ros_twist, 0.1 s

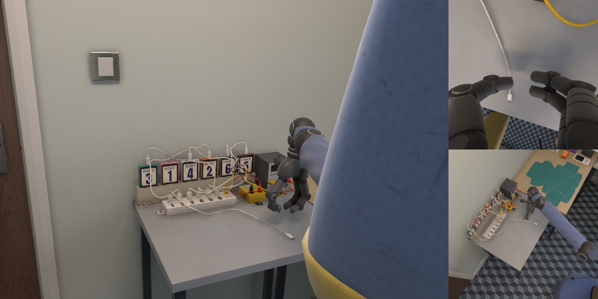R 685 -563 45, 3 17 -99, -19 -97 -17, 28, tips 0 -29 159, 15 22 160, -15 22 160. Base. Camera 48 349 602, 67 -67 -31, -70 -72 4

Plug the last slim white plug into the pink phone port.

twist: {linear: {x: -0.036, y: 0.029, z: -0.002}, angular: {x: -0.14, y: 0.03, z: 0.02}}
gripper: {position: 0.022}
thumb: {thumb_x: 0.000, thumb_y: 0.000, thumb_z: 0.000}
index: {index_x: 0.000, index_y: 0.000, index_z: 0.000}
middle: {middle_x: 0.000, middle_y: 0.000, middle_z: 0.000}
cmd_vel: {linear: {x: 0.000, y: 0.000}, angular: {z: 0.00}}
